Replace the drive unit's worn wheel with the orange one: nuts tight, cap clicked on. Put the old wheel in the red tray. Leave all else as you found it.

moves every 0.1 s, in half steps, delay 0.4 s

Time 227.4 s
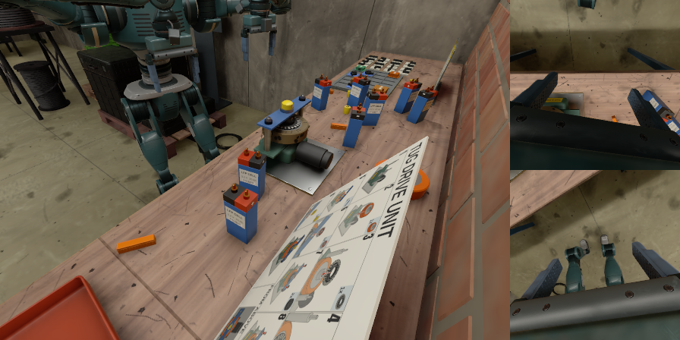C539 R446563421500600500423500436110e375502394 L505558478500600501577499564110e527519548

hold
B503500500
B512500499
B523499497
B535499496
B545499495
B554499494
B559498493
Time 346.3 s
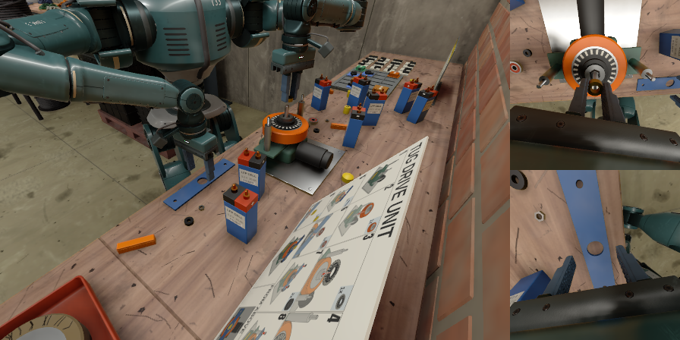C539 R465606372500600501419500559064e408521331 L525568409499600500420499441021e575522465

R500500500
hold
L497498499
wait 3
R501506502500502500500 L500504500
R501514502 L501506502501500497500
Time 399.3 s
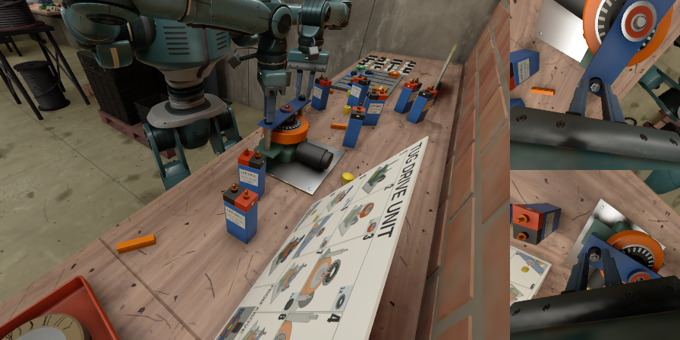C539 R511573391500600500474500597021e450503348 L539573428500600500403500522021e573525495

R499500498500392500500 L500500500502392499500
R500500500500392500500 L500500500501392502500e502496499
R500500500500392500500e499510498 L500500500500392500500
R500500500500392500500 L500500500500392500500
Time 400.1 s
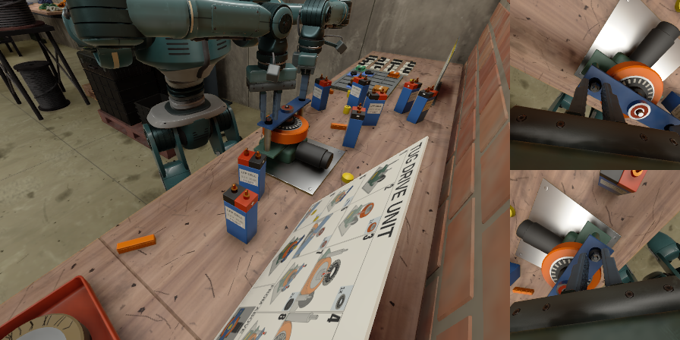C539 R511573391500600500405500470021e450510346 L539573429500600500482500402021e573525496

R500502500500460500500 L500500500500460500500
hold
R500498500500498500500
R500500500500500500479 L500500500500500500479
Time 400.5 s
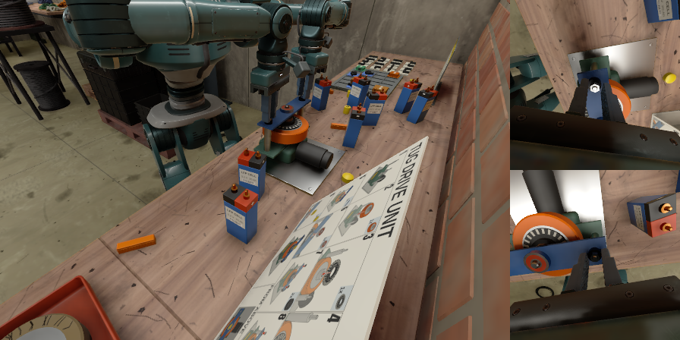C539 R511573391500600500456500410021e450512345 L539573429499600500559501419021e573524496

hold
R500500500
hold
R500500500500524500500 L500500500500524500500
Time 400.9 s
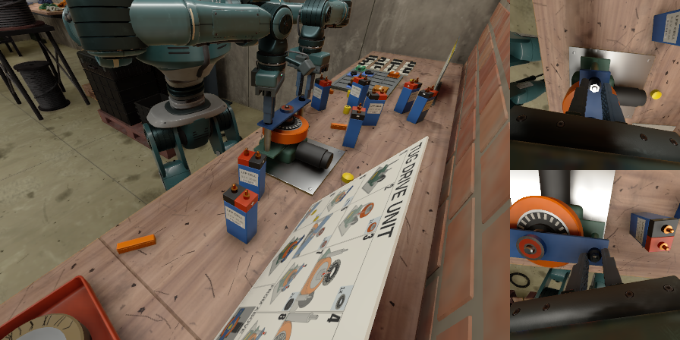C539 R511573391500600500473500404021e450513345 L539573429499600500572500431021e573524496

R500500500500566500500 L500500500499566498500
R500500500500596500500 L500500500499596498500
R500500500500606500500e500484504 L500500500500606500500
R500500500500606500500e499490503 L500500500500608500500e500496500
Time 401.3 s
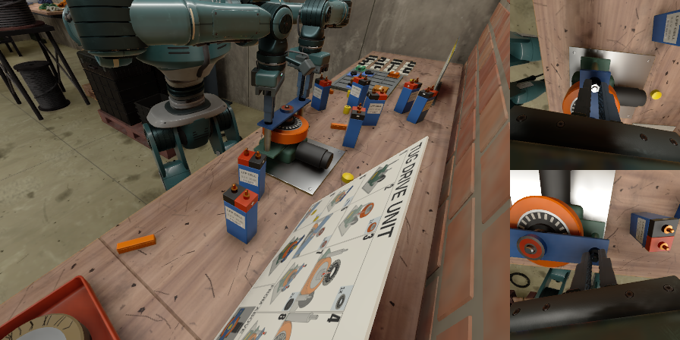C539 R511573391500600500472500404012e450513345 L539573429499600500572501431012e573524496

R501500502500608500500e500486504 L500500500500608500500
R501500502500608500500 L500500500500608500500
R501500502500606500500 L501500502500608500500
R501500502500608500500 L501500502500608500500
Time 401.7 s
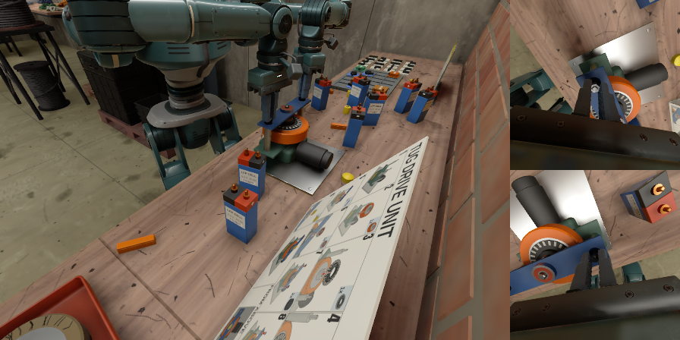C539 R511573391500600500422500438012e450511346 L539573428500600500518500402012e573525495

R501500502500608500500 L501500502499608498500
R501500502502608499500e497480504 L501500502497608499500e499496503
R503500501502608499500 L501500502500608500500
R503500501500608500500 L501500502500608500500
